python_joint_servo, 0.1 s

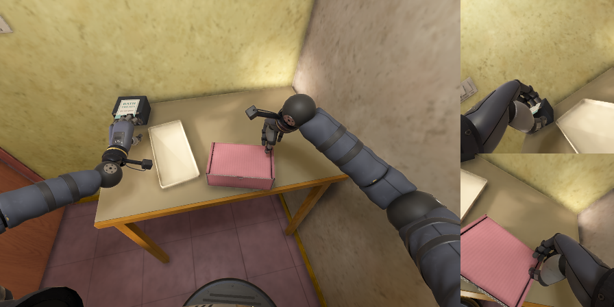R joints 47 26 -51 98 36 -86 48, 563 -87 921, -18 9 -98, 98 8 -18, 21, tips 15 29 124, 21 65 125, 4 65 125, -13 65 122, -28 68 109. L joints 34 61 -69 95 -53 -45 126, 624 360 905, 76 4 -65, -64 -7 -76, 31, tips 15 -24 125, 21 -70 125, 4 -70 125, -12 -71 121, -27 -73 109. Torso joints 738. Base. Head 3 52. Camera 125 5 1442, 61 4 -79, 6 -100 0
right.servo_j([0.825, 0.446, -0.886, 1.706, 0.637, -1.507, 0.837])
right.gripper.move(0.021)
right.move_thumb(0.015, 0.029, 0.124)
right.move_index(0.021, 0.065, 0.125)
right.move_middle(0.004, 0.065, 0.125)
right.move_ring(-0.013, 0.065, 0.122)
right.move_little(-0.028, 0.068, 0.109)
left.servo_j([0.593, 1.065, -1.202, 1.654, -0.928, -0.778, 2.203])
left.gripper.move(0.031)
left.move_thumb(0.015, -0.024, 0.125)
left.move_index(0.021, -0.070, 0.125)
left.move_middle(0.004, -0.070, 0.125)
left.move_ring(-0.012, -0.071, 0.121)
left.move_little(-0.027, -0.073, 0.109)
torso.move(0.738)
base.move(0.000, 0.000, 0.000)
head.move(0.061, 0.916)

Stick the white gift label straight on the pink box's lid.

right.move_ring(-0.013, 0.066, 0.122)
left.servo_j([0.639, 1.037, -1.198, 1.493, -0.965, -0.695, 2.275])
left.move_index(0.021, -0.070, 0.126)
left.move_ring(-0.012, -0.070, 0.121)
left.move_little(-0.028, -0.072, 0.109)
